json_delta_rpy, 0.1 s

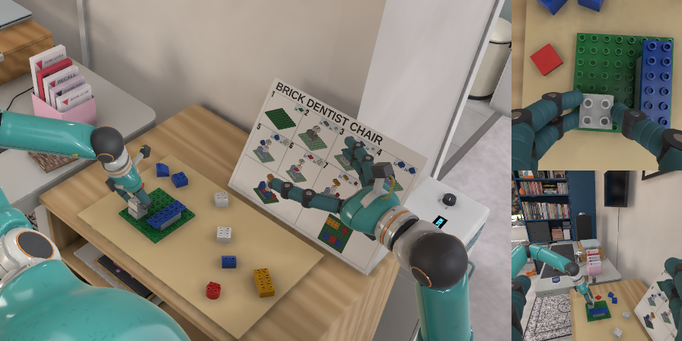R 389 -118 502, 31 95 -7, 95 -31 3, 126, tips 0 -75 146, 12 74 147, -12 74 147. L 493 344 61, 35 -1 -94, -12 -99 -4, 25, tips 0 21 144, 12 -21 146, -12 -21 146. Base. Camera -302 -397 1140, 65 36 -67, 55 -83 9

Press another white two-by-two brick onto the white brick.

{"left": {"position": {"x": 0.0, "y": -0.1, "z": -0.9}, "grip": 0.08}}
